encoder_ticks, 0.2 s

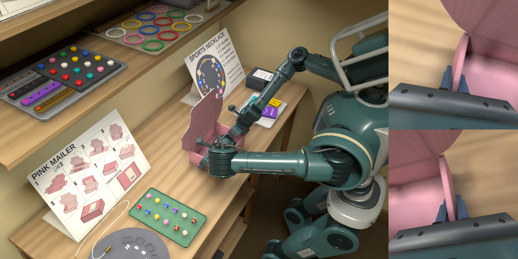R joints 86 21 -123 94 48 -53 95, 518 -88 19, 48 1 -88, 2 -100 -1, 16. L joints 85 29 -122 96 45 -53 94, 528 135 21, 50 1 -87, 3 -100 0, 10. Torso joints 427. Base. Camera 30 980 1098, 40 -63 -66, -84 -54 0
3022,2290,651,3113,2595,1442,3132,16,3013,2372,663,3135,2557,1447,3116,10,427,0,0,2048

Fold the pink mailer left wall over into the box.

2994,2282,641,3096,2553,1451,3156,16,2993,2365,657,3114,2542,1455,3128,7,424,0,0,2048
